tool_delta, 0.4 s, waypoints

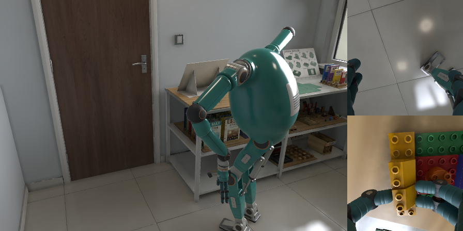R 701 660 2155, 1 100 -1, -67 2 74, 27, tips 0 -23 129, 12 21 130, -12 21 130. L 261 959 1242, 0 100 1, -8 -1 100, 126, tips 0 75 145, 12 -74 147, -12 -74 147. Base. Camera 1480, 0 38 93, 100 0 0

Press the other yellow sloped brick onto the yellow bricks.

R500500495500500500496t500501500i500498499m500497499 L500500500 B500500500
